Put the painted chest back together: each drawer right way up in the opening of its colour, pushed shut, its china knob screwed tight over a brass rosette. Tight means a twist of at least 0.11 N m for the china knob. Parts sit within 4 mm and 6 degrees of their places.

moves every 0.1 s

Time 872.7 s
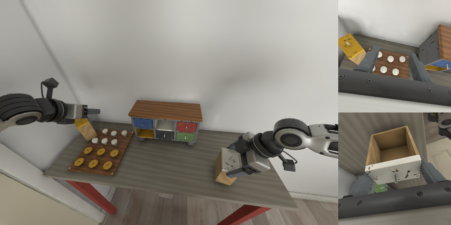C538 R558605305466592518472508404089e628533249 L421577346509562578599500488063e375536244

R471480503518481490500
R466492504521477487500
R465499504521476485500e480494535
R465500504521477484500e474495539
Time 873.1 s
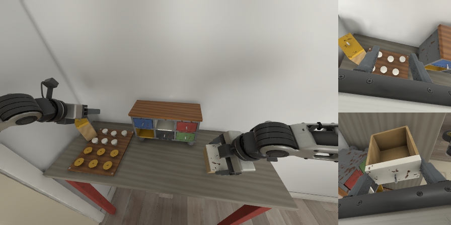C538 R544602306476590536509538408089e622529259 L421577346509562578599500488063e375536244

R464500505521477482500
R464501505520478481500
R464502504519479480500
R465501505519479478500
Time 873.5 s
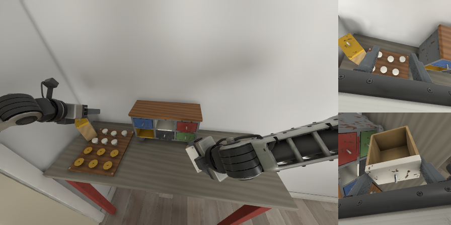C538 R528602308486582555550554432089e605529278 L421577346509562578599500488063e375536244

R465500506519480477500
R465499506519482476500
R465498507518484475500
R465496508518485473500e424494517
